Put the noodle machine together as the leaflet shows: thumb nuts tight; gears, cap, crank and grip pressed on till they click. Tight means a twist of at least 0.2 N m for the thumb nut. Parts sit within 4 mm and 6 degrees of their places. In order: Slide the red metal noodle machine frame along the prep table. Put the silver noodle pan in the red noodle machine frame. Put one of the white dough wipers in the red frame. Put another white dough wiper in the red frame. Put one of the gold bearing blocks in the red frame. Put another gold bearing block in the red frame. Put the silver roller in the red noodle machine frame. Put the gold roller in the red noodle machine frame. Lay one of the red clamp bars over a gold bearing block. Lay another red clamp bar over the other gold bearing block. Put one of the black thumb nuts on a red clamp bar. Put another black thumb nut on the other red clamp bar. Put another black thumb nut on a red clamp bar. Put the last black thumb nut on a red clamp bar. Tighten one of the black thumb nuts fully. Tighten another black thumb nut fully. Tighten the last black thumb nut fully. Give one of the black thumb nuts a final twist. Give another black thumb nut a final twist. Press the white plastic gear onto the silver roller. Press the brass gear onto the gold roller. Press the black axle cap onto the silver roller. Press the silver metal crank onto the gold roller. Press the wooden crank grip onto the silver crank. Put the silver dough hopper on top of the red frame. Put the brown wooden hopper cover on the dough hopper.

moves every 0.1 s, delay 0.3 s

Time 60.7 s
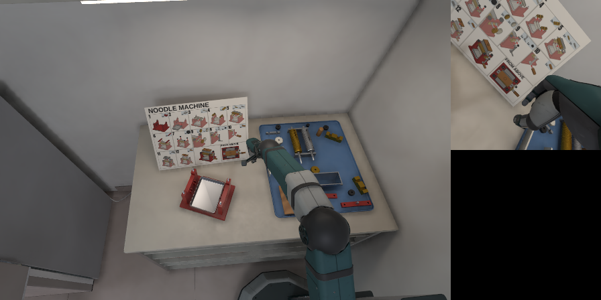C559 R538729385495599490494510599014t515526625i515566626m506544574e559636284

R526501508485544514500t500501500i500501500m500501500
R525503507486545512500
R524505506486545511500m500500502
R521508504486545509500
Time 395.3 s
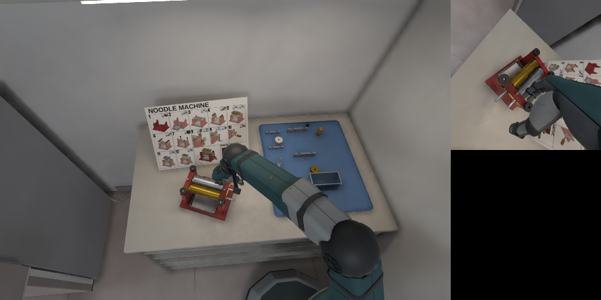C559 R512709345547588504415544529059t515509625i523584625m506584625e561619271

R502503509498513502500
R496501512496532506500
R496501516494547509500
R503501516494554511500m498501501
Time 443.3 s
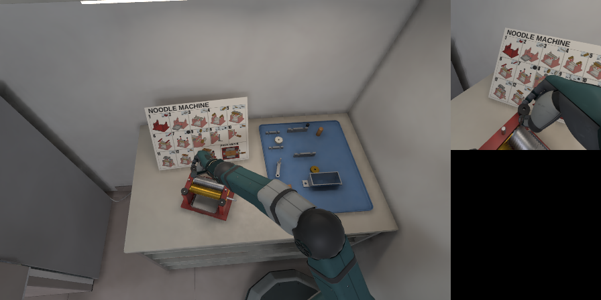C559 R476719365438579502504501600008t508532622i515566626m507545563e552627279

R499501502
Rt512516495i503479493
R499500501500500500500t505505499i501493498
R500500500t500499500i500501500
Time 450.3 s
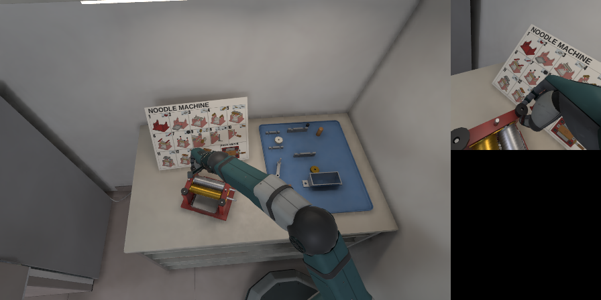C559 R476719366464593493480499598007t504532622i517562626m507545563e550630280

R503503501500507510500
Rt520521492i503471488
R502502503
Rt513516496i502476492
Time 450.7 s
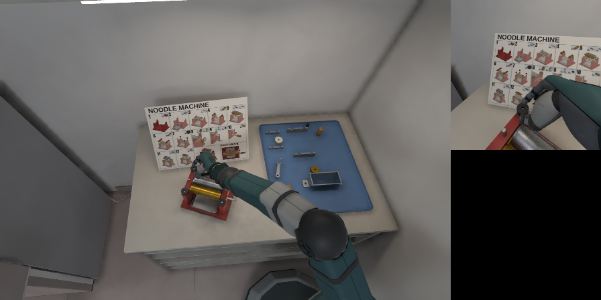C559 R475719365437578503505501600006t507534622i517566627m507545562e552627279

R501501501t506505499i500492498
R501500501t500499500i500501500
R503498502t500496500i499503499
R505495503501501500500t501494501i500504500
R507490503t506486502i499509499m500499505
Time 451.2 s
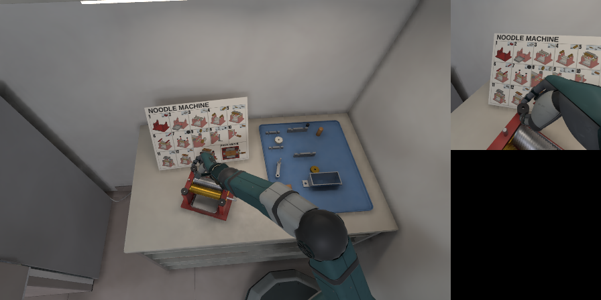C559 R475719365437578503505501600008t505534621i517568627m507545562e552627278

R506488501t508486502i499506499m500498507
R504492501t507492502i498503499m499499508
R502497501i499499499m499500506
Rt502501501m500500505
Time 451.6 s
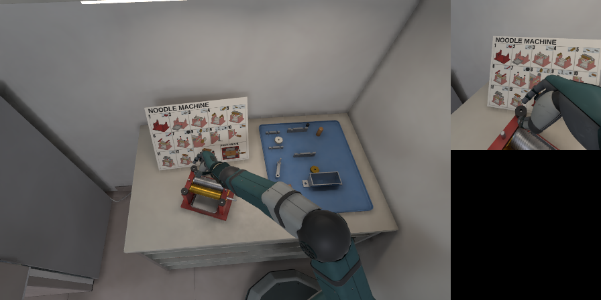C559 R477715366437578504506500600023t510522623i517575626m507544567e554625277

R500500499m500500503
R500499498
R505497492
R511494485500499499500
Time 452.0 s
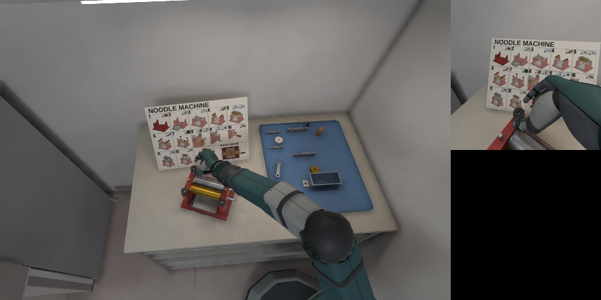C559 R478715366437578504506500600024t514520625i516574625m506544573e554625277

R517489476501496496500
R521486468503492491500
R525485460505485483500
R529485455506479476500
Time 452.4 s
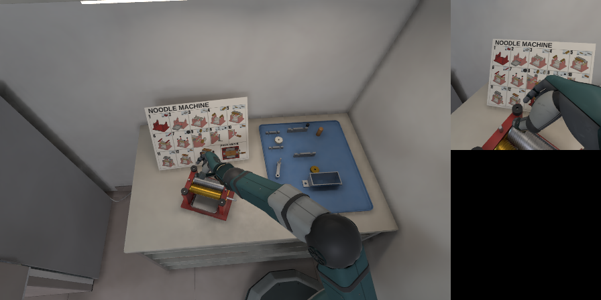C559 R483712359440580503503498600024t515520625i516574625m506544574e558621272

R529488454507474472500
R526493456507471472500
R520502463506471474500
R515510471504474478500
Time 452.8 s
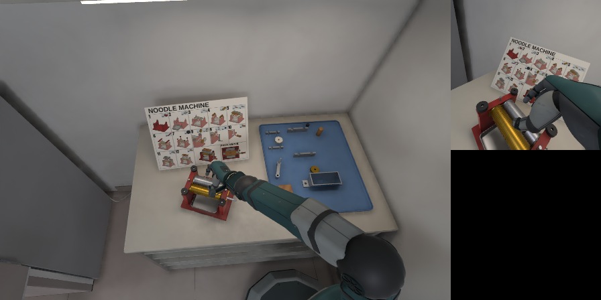C559 R494707343464593498476493597024t515520625i516574625m506544574e567611259

R508516482502482485500
R503516492501490492500
R500510498500495496500
R499504499
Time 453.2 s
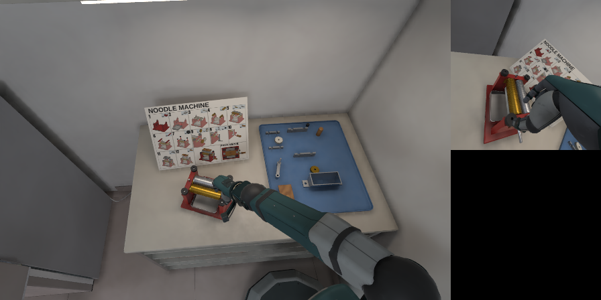C559 R503710331495600499443498582024t515520625i516574625m506544574e571609253

hold
hold
hold
hold
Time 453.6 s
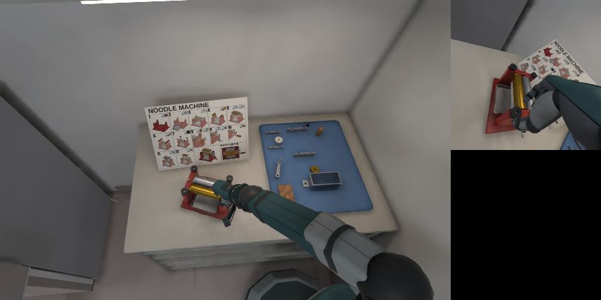C559 R503713330498600499439500580024t515520625i516574625m506544574e569610254

R501500501
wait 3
R500505500
R499511500
R499514500
R500513499t501506500i500496500
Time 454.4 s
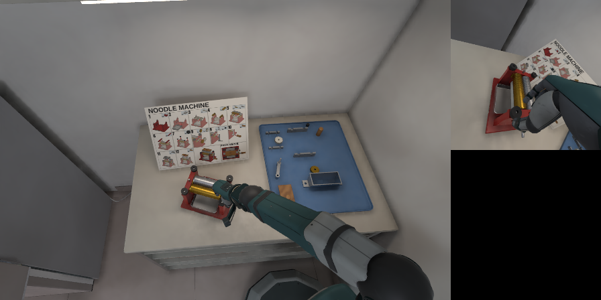C559 R503714330498600499439500580024t515520625i516574625m506544574e569610255

R500508500
R500503500
Rt500505500i500496500
Rt500505500
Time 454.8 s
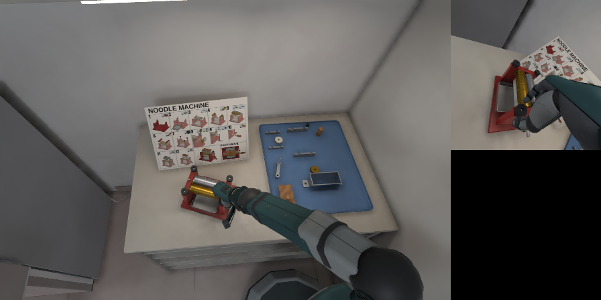C559 R503719330498600498439500580019t515524625i516572625m506544574e567611257

Rt500505500i500496500
Rt500500499i500496500
Rt500499499
Ri500496500
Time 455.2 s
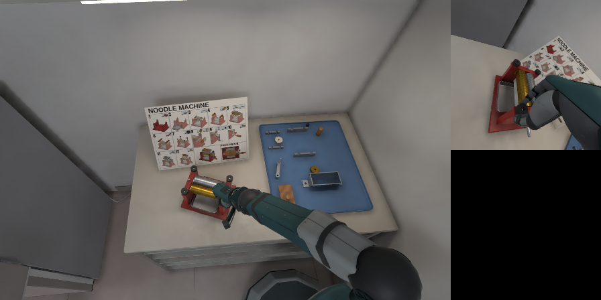C559 R503719330498600498439500580013t515528625i516568625m506544574e567611257

Ri500496500
Ri500498500
Rt501509498i501492497m500500499
Rt501519495i502483494m500500497
Rt502526491i503476490
Rt502524492m500500497
Rt502524492m500500497
R500499500500502502500m500500497
R501500501497510506500i504477491m500500497
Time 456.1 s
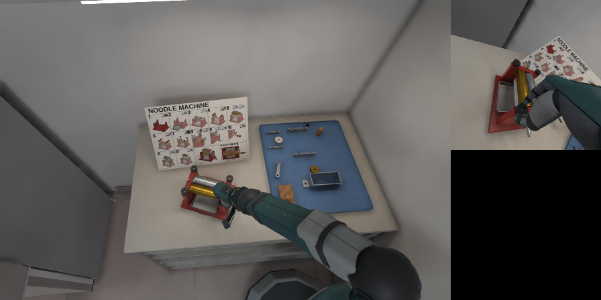C559 R503719330498600499439500580009t515529624i515563625m506544570e567611257

R503500501493519511500m500500497
R504500501492523515500
R504500501493524517500m500500497
R505501501494524519500
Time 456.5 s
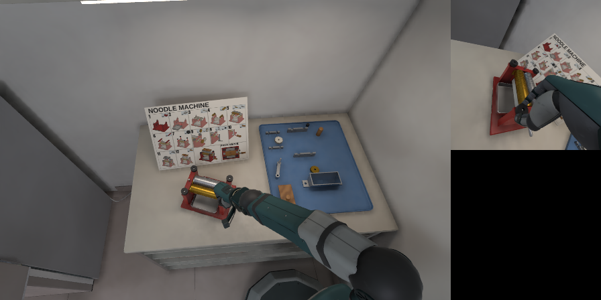C559 R503719330489599495451500587009t513529624i515563625m506544567e568611257

R506502500495525522500t509524492m500500497
R507503499497525526500
R507503499498523527500
R506503500499514518500t512523492m500501499
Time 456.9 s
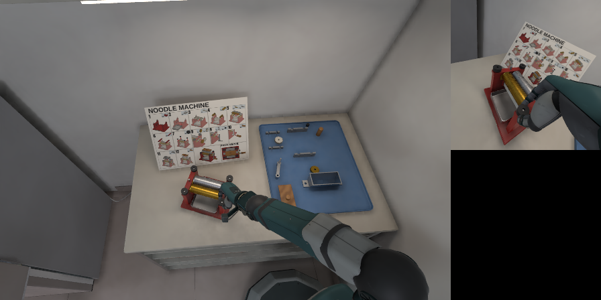C559 R502719330461592494483499599008t508530623i515563625m506544564e569610256

R504502501499506507500
hold
Rt513523493
Rt510517495i503482494
